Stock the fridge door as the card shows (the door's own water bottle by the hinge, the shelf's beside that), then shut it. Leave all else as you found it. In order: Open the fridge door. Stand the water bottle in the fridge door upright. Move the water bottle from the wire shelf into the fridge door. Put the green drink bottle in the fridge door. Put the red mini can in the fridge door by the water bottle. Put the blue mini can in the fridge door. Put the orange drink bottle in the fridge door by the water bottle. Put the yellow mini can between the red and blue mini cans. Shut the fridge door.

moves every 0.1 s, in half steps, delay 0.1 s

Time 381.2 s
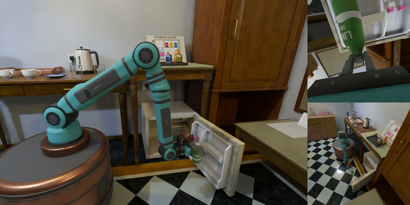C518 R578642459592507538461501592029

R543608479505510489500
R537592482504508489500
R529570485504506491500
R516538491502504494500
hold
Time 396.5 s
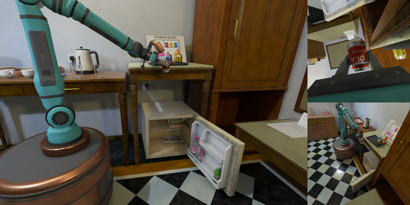C518 R528523508589544515484498599052

R527614460498500510500
R526614462496498510500
R528614462494496509500
R530610464494494509500
R532606467494492509500
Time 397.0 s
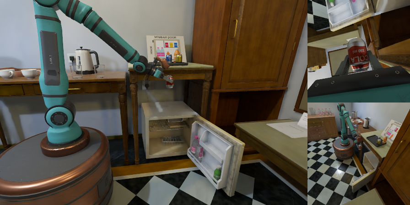C518 R535548500585550516482499598052

R532600469494490509500
R532596474494490509500
R533592478496488507500
R535592483499486506500
R536594488499482504500
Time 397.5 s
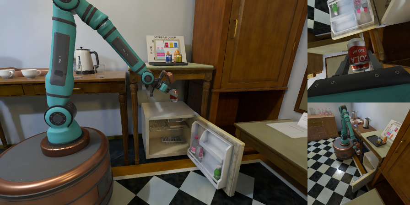C518 R543570494580556521474501597052

R537598493501480502500
R540604497501478502500
R540612499503478503500
R540616500501480503500
R539618494501486503500
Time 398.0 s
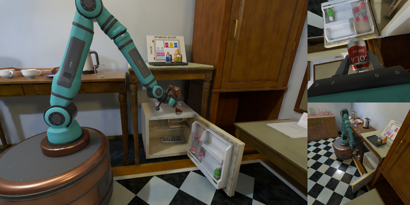C518 R552595493574558534459499591052

R540618489501494503500
R541618484501500503500
R544614482501506498500
R551610482502510492500
R557604483505512485500
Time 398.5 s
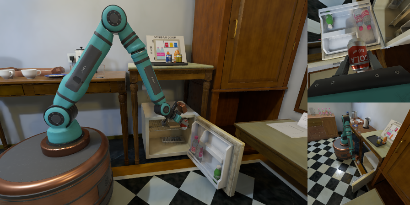C518 R562621490574558534459498591052

R561590486509512475500
R562572487509512469500
R553548492508512469500
R539528494506510474500
R522510498504506482500
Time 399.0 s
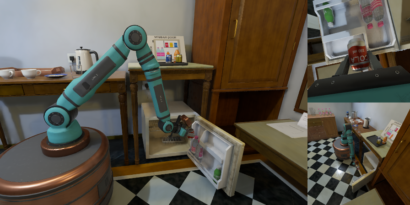C518 R574636488585542531466499594052

hold
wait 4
R500496500
hold
hold
hold
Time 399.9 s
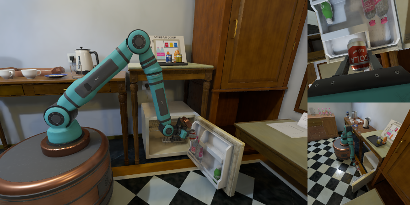C518 R576638488588537530468500595052

R514504507
R533514515501498498500
R553528524501498496500
R565534527502498494500
R567532526502500494500
R565526525502500494500
